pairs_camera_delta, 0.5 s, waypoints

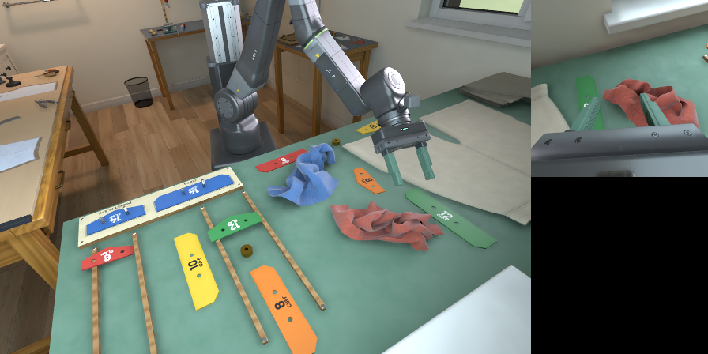R 329 1 631, 21 95 -21, -97 19 -13, 65. Base. Camera 1302, -8 -79 -61

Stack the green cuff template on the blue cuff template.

position x=+86 y=+42 z=+12 rotation rx=-2.5 ry=-9.7 rz=-8.6
